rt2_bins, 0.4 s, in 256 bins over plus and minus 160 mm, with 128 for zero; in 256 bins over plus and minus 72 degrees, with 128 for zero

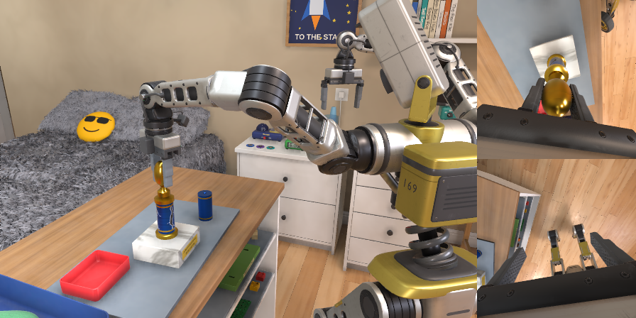R 403 29 326, 0 0 -100, 0 -100 0, 110. L 135 632 218, 0 0 -100, -86 -51 0, 40. Base. Camera -721 622 568, 92 -20 -34, -21 -98 0

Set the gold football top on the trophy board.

0 128 128 128 128 128 128 0 128 129 129 128 128 210 185 128 128 128
